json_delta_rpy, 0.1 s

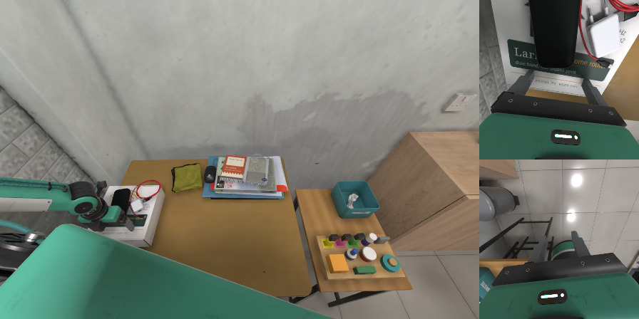R 374 -696 117, 1 1 -100, -89 -46 -1, 50. L 263 527 88, -1 0 -100, 31 -95 0, 99. Base. Head 17 49. Camera 124 18 778, 63 20 -75, 29 -96 0

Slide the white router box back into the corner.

{"left": {"position": {"x": 18.2, "y": 5.8, "z": 0.0}, "rotation": {"roll": 0.1, "pitch": 0.2, "yaw": 0.2}, "grip": 0.91}}
